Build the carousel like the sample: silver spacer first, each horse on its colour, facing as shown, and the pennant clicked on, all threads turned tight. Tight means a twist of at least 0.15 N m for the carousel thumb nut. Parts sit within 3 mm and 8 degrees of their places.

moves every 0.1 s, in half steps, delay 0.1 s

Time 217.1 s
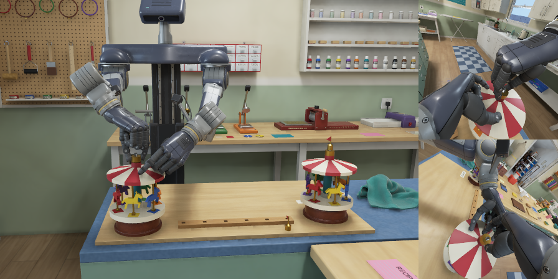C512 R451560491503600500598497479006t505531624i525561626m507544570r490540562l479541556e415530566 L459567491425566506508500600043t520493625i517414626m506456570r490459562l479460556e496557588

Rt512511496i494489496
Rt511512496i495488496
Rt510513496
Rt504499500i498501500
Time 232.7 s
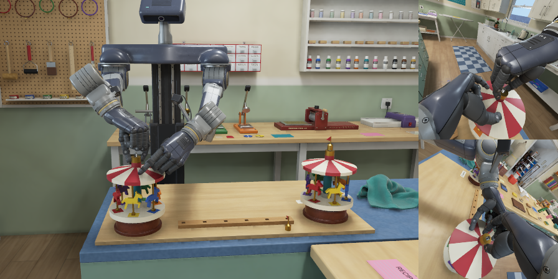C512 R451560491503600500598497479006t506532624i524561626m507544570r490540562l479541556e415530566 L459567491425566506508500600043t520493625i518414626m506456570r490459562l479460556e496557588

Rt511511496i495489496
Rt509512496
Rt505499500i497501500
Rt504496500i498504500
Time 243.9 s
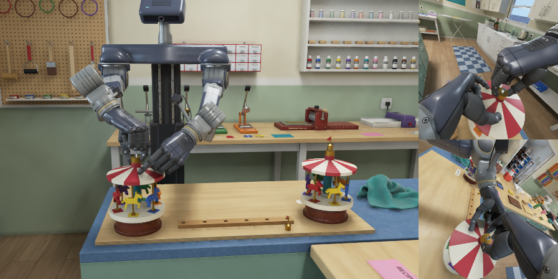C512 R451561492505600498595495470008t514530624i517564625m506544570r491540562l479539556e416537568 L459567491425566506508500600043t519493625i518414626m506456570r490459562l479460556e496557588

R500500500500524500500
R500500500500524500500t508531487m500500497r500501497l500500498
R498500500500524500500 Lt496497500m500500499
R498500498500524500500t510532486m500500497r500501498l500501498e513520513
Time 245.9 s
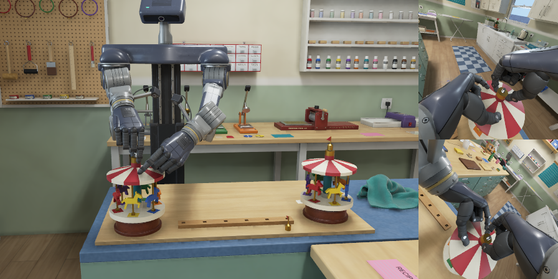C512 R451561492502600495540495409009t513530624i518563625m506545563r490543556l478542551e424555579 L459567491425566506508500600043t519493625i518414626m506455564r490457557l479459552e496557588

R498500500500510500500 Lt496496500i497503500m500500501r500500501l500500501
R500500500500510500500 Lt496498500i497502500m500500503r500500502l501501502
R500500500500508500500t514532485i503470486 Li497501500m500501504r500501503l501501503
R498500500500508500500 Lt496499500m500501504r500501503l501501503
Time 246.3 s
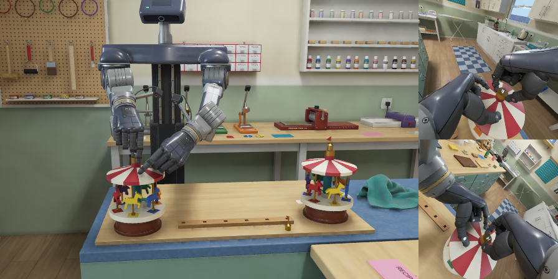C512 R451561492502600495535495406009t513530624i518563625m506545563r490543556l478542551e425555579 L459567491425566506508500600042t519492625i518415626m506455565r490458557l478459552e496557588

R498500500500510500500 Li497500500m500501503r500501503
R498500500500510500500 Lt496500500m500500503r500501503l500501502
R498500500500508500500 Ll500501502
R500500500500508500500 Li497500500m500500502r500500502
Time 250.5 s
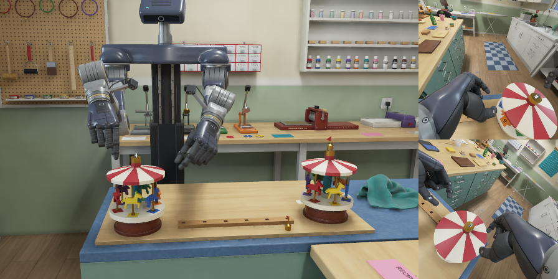C512 R435558490510599503537499407023t515520625i516573625m506544574r490540566l479539559e418552575 L484564492436576486470492595019t515477624i515429625m506457574r490460566l479460560e500563591

R436530485505490492500 L582518501505468490500t499500500i500501500m500499500r501500500l500501500
R453524490502494496500 L586522498507468489500t500495500i500503499m500499500r500500499l501500500
R469518495 L588524498507468489500t500499500i499497500m500500502r500500501l501500501
R486510499 L588524500507468487500
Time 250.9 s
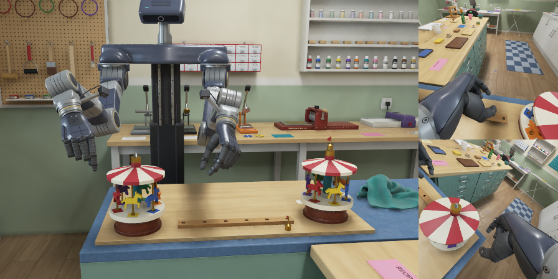C512 R422564486516598507543500410023t515520625i516573625m506544574r490540566l479539559e410550573 L503569491447581475446491584015t515475624i515434625m506456573r490460565l479461559e503565593

R496502502 L588522498507466487500
L588522498507466489500t500501501
L586522498505468490500
L586524496505468488500
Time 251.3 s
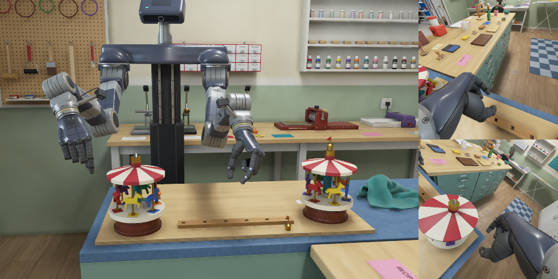C512 R421565486516598507543500410023t515520625i516573625m506544574r490540566l479539559e409550573 L523574490462587468426492567016t515475624i515431625m506456574r490460566l479461559e507565593

L586524496507466487500
L584526497507466487500
L578532497507468489500
L568544496505468490500
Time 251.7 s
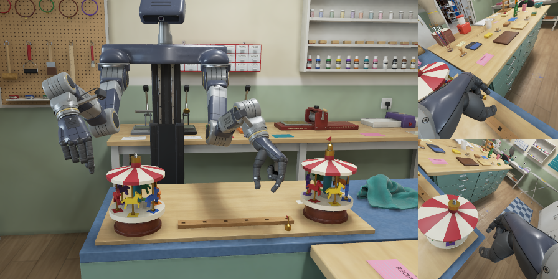C512 R421565486516599507543500410023t515520625i516573625m506544574r490540566l479539559e409550573 L542581489478591465411496546016t515476625i515431625m506456574r490460566l479461559e511563591

L554552493505470490500
L540552495505474490500
L526544496503480492500
L514540499502488496500
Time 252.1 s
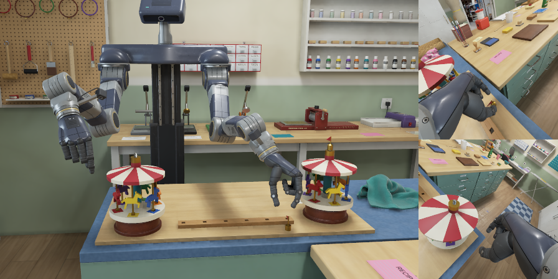C512 R421565486516599507543500410023t515520625i516573625m506544574r490540566l479539559e409550573 L554592487492594466404501527016t515476625i515431625m506456574r490460566l479461559e514560588

L506534503
L502518504
hold
hold
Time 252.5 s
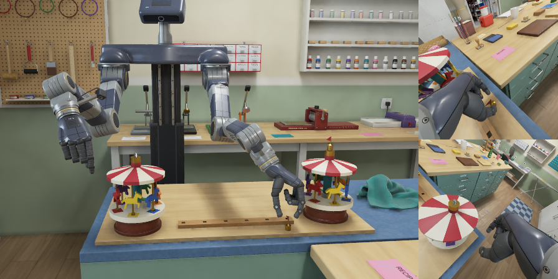C512 R421565486516599507543500410023t515520625i516573625m506544574r490540566l479539559e409550573 L556598487494594466403502523016t515476625i515431625m506456574r490460566l479461559e515559588

hold
hold
hold
L498498502
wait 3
L500518504
L500536504
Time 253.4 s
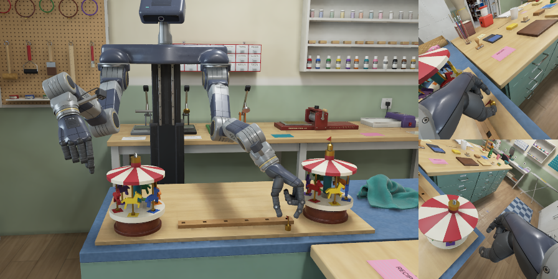C512 R421565486516599507543500410023t515520625i516573625m506544574r490540566l479539559e409550573 L555598486494594466403502523016t515476625i515431625m506456574r490460566l479461559e515559588

L501540506
L500530504
L500518504
hold
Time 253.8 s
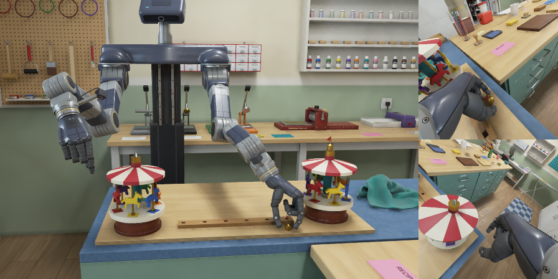C512 R421565486516599507543500410023t515520625i516573625m506544574r490540566l479539559e409550573 L556606487494594466403502523016t515476625i515431625m506456574r490460566l479461559e516559588

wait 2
Lt500500499
hold
Lt500494500i500504501
Lt499496500i500504500
L498498504500500498500t499496500i500506500
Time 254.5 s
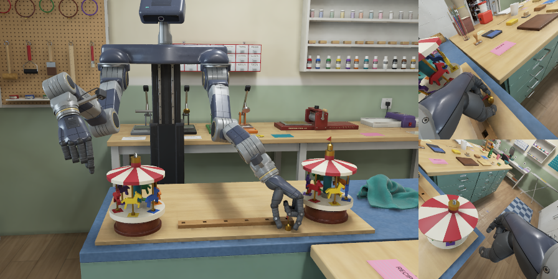C512 R421565486516598507543500410023t515520625i516573625m506544574r490540566l479539559e409550573 L556607487494594466403502523013t516473624i515433626m506456574r490460566l479461559e516560589

Lt500496500i501506500
Lt500496500i501505500
Lt500496500i501506500
Lt499496500i500506500
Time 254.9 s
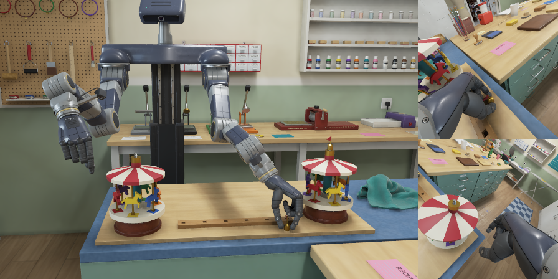C512 R421565486516598507543500410023t515520625i516573625m506544574r490540566l479539559e409550573 L555607487495594466403503523006t516469624i516439626m506456574r490460566l479461559e516560589

Lt500497499i500503499
Lt500492498i501508497m500500498r500500498l500500499
Lt501487496i502511495m500500497r500500497l500500497
L500494502t500492498i501507498m500500497r500500497
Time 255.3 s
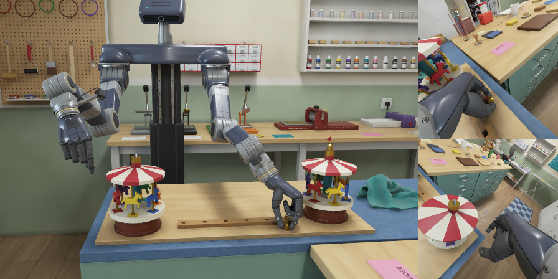C512 R421565486516599507543500410023t515520625i516573625m506544574r490540566l479539559e409550573 L555607487495594466403503523004t515469625i516442625m506456573r490460565l479461559e516560589

L500486502i501506498m500500497r500500497l501500497
L498472504m500500497r500500497
L495460506500502500500m500500497r500500497l501499498
L487450509500510500500m500500497r500500497l500500498
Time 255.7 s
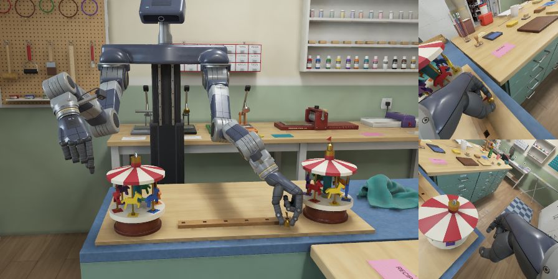C512 R421565486516599507543500410023t515520625i516573625m506544574r490540566l479539559e409550573 L555603487495594466403503523004t515468624i516442625m506456569r490460561l479461555e515560589

L477438514500520500500
L463426517500528500500t501492498m500500497r500499498l500499498
L451420516500532500500m500500497
L439426511500536500500t501490497i501508497m500500497
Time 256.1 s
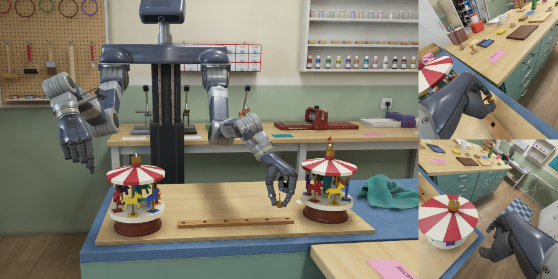C512 R421565486516598507543500410023t515520625i516573625m506544574r490540566l479539559e409550573 L550591489490594467407503536004t515468624i516442625m507456567r490460558l479460553e513563591

L428442504500538500500t502489496i502510496m500499498r499499499l500499499
L419452497500538502500t502488496i502511496m500499498
L415458493500536502500r500499499l500499499
L413460492500536500500r500499499
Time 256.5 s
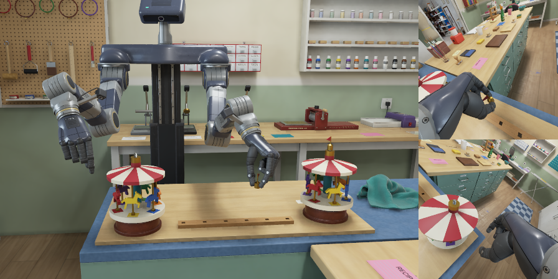C512 R421565486516598507543500410023t515520625i516573625m506544574r490540566l479539559e409550573 L532576490480594472422503563004t516467624i516442625m507455563r490458557l478458552e510564592

L413462492500536500500
L411462492500538500500
L413462492500538500500
L413464494500536502500
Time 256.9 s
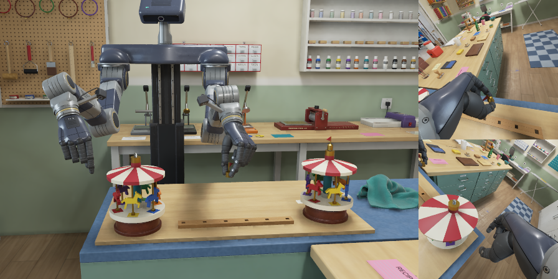C512 R421565486516598507543500410023t515520625i516573625m506544574r490540566l479539559e409550573 L512568488474594479443503582004t516467624i516442625m507455563r490458556l478458551e506561589

L413462494500536502500
L411460492500536500500
L413462492500536500500
L411464496500538502500
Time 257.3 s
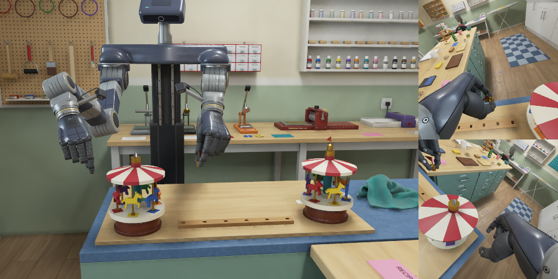C512 R421565486516599507543500410023t515520625i516573625m506544574r490540566l479539559e409550573 L492560486469594487468503595004t516467624i516442625m507455563r490458556l478458551e502555585

L410464502500538502500
L409466510498536500500
L407470518498536500500
L410474524500534502500
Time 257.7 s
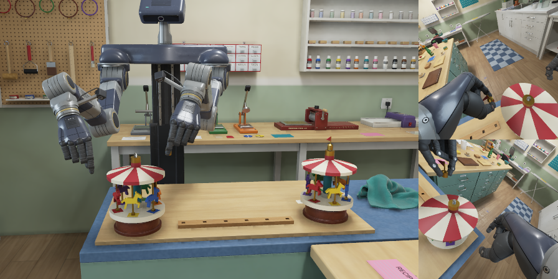C512 R421565486516598507543500410023t515520625i516573625m506544574r490540566l479539559e409550573 L472553486466594496496503600004t516467624i516442625m507455563r490458556l478458551e497547582

L416474523500532502500
L431480520500528500500
L449488514500520500500
L471502511500512502500
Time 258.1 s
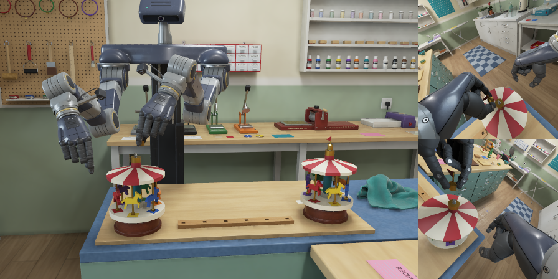C512 R421565486516598507543500410023t515520625i516573625m506544574r490540566l479539559e409550573 L455548491466594504519502598004t516467624i516442625m507455563r490458556l478458551e491541580

L487516507
L496518504
hold
hold
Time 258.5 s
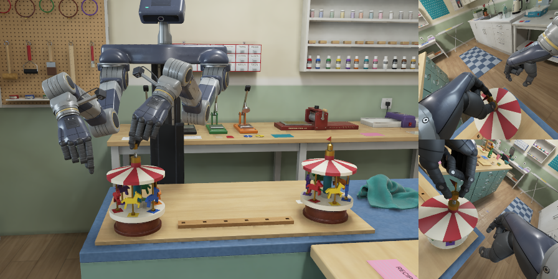C512 R421565486516598507543500410023t515520625i516573625m506544574r490540566l479539559e409550573 L451551491466594506522502597004t516467624i516442625m507455563r490458556l478458551e490541581

hold
L502500504500502500500
hold
L504502502498500498500
L506506501
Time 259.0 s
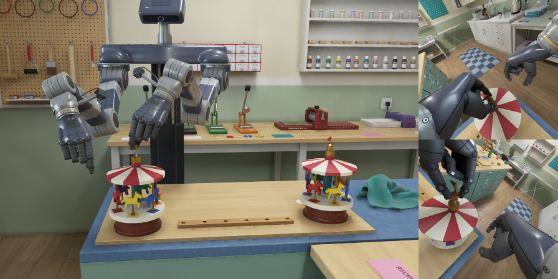C512 R421565486516598507543500410023t515520625i516573625m506544574r490540566l479539559e409550573 L451551492466594506523502597004t516467624i516442625m507455563r490458556l478458551e490541581

L504510504
L502510504
L502508502
L502508502
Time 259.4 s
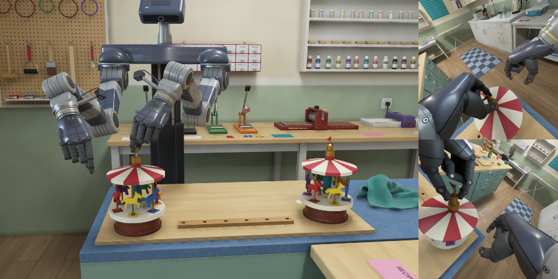C512 R421565486516598507543500410023t515520625i516573625m506544574r490540566l479539559e409550573 L452554491467594505523503597004t516467624i516442625m507455563r490458556l478458551e490543582

L502510504
L500508504
hold
L502498504
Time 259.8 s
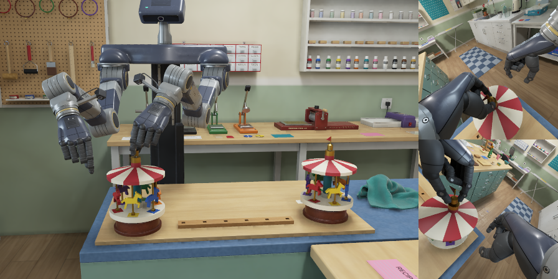C512 R421565486516598507543500410023t515520625i516573625m506544574r490540566l479539559e409550573 L452556491467594505523503597004t516467624i516442625m507455563r490458556l478458551e490544582

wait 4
L504500504
hold
Lt501487496i502513495r500499499
hold
hold
Lt500492498i501508498
L504498504t500499500i500501500
Lt500501500i500499500
Lt500503500i500498500
Lt500504500i500498500
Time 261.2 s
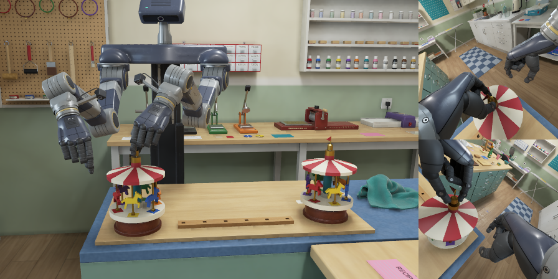C512 R421565486516598507543500410023t515520625i516573625m506544574r490540566l479539559e409550573 L452556491467594505523503597006t516468624i516440626m507455563r490457556l478458551e490544582

Lt500503500
Lt500501500i500497500m500500501r500501501l500500501
Li499497500m500502504r500500503l500502503
Lt499500500m500503505r500501504l501503504
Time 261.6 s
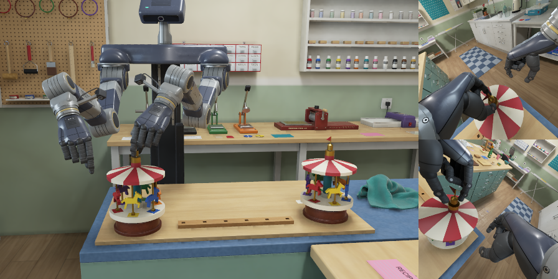C512 R421565486516598507543500410023t515520625i516573625m506544574r490540566l479539559e409550573 L453556491467594505523503597010t516471624i516437626m507455563r490457556l478458551e490544582

Lm500500505r500502507l500501504
L500496504m500500504r500501504l500500503
L500490504r500499503l500500503
L500486504m500500502r500500502
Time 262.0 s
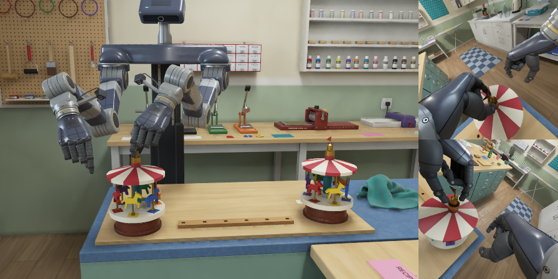C512 R421565486516598507543500410023t515520625i516573625m506544574r490540566l479539559e409550573 L452556491467594505523503597011t515471624i515435626m507457569r490459563l478460556e490544582

L500484504m500500502
L500488504m500500502l501500501
L500494504m499500502r500501501
L500498504m499500502r500501501l500500501
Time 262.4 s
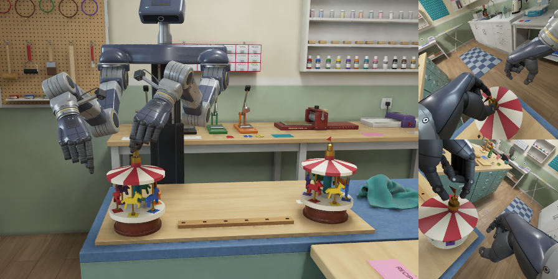C512 R421565486516598507543500410023t515520625i516573625m506544574r490540566l479539559e409550573 L452553491467594505523503597010t515471624i515435626m507457572r490459565l478460558e490543581

Lr500500501l500501501
Lm500499502
Lt500496501i501506500
hold
Lt500495500i501507500
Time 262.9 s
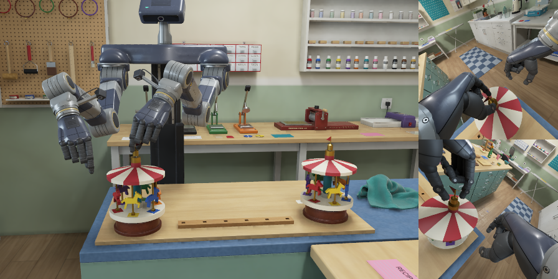C512 R421565486516598507543500410023t515520625i516573625m506544574r490540566l479539559e409550573 L452553492467594505523503597008t515470625i516438626m506456574r490460566l479461560e490543581

Lt500494500i500506500
Lt499494500i500506500
Lt499495500i500506500
Lt500496498i501506498
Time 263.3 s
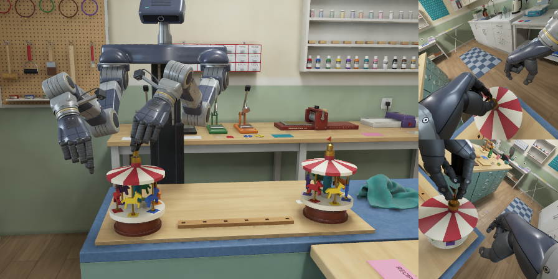C512 R421565486516598507543500410023t515520625i516573625m506544574r490540566l479539559e409550573 L452553492467594505523503597000t515464625i516444627m506456575r490460566l479461560e490543581

Lt501492497i502510496m500500498r500500499l500499499
L502502504t501491497i502510497r500500498l500499498
L503508506t501490497m500500497
L503512506t501489497i501508497r500500498
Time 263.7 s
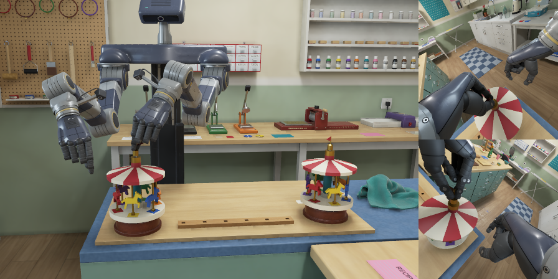C512 R421565486516598507543500410023t515520625i516573625m506544574r490540566l479539559e409550573 L452553491467594505523503597000t515462624i517448626m506456573r490460564l478460558e490543581

L503516506t501489497i501510496m500500498l501500499
L502520504502500498500t501488496i501512495
L502524504
L503530506t501485495i502513495m500500499r500499499l500500499
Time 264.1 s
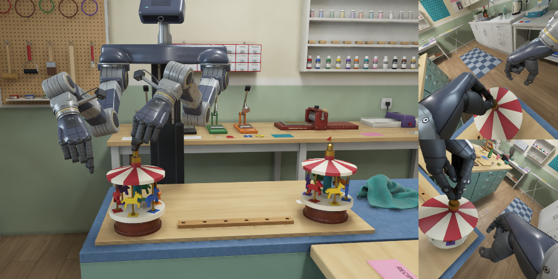C512 R421565486516598507543500410023t515520625i516573625m506544574r490540566l479539559e409550573 L452553491466594504523504597000t515461624i517449625m506456570r490460563l479460557e490543582

L503534506t502484494i503514494
L505536506
Lt501485495i502515494m500500499r499500499l500500499
Lt500488496i499514494
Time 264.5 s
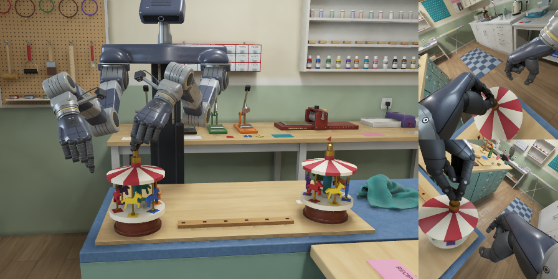C512 R421565487516599507543500410023t515520625i516573625m506544574r490540566l479539559e409550573 L452553492466594503523505597000t517459624i521448626m506456570r490459562l479460556e490544582

L500534502
hold
L504536502
L504540502
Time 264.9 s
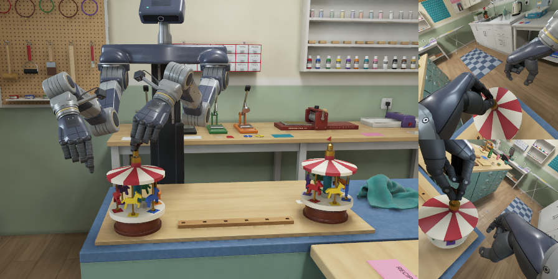C512 R421565487516599507543500410023t515520625i516573625m506544574r490540566l479539559e409550573 L452553492466594503523505597000t515459624i517447626m506456569r490459561l478460556e490544582

L504542502
L504546504
L504546504
hold
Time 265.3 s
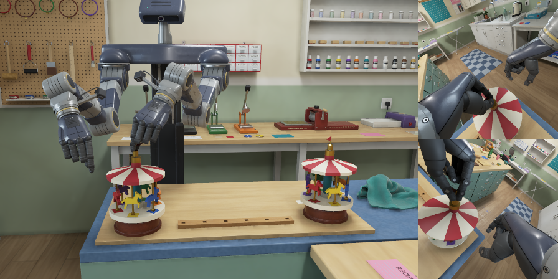C512 R421565487516599507543500410023t515520625i516573625m506544574r490540566l479539559e409550573 L452553492465594502523506597000t515459624i517447626m506456569r490459561l478460556e490544582

hold
L504538502
L504532502
L504524504
L504518504
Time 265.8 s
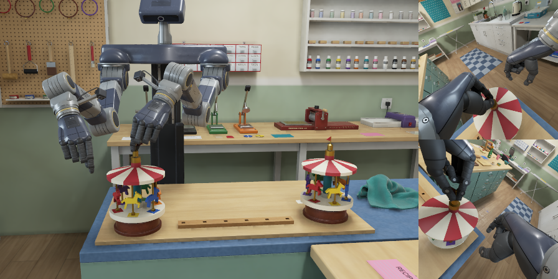C512 R421565487516598507543500410023t515520625i516573625m506544574r490540566l479539559e409550573 L452553492466594503523505597000t515459624i517448626m506456569r490459561l478460556e490543582

L504512504
L504504504t501486495i502517493
L504498504t502485495
L504492504t501484494i501519492
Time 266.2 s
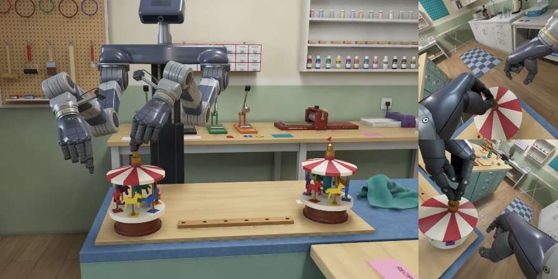C512 R421565486516598507543500410023t515520625i516573625m506544574r490540566l479539559e409550573 L452553492467594505523503597000t516459624i518448626m506456569r490459561l478460556e490543581

Lt501483493m500500499r500500499
L506492501t502482492i499515493
Lt504480491i500516492l500500499
Lt506479491i501517491r500499499
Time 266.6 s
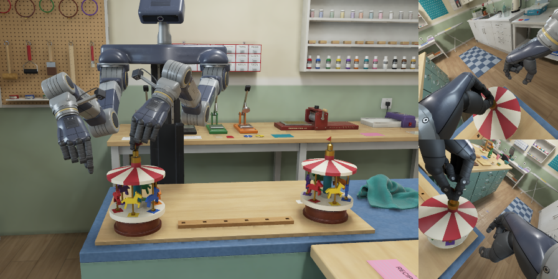C512 R421565486516598507543500410023t515520625i516573625m506544574r490540566l479539559e409550573 L451553492467594506523502597000t513458623i519452625m506456568r490459561l478460555e490542581

Lt505480491i502519490m500500499
L502498504500500500500t506479491i503520490l501499499
Lt506478490i503520490
L506498501t507477490i503521489r500500499
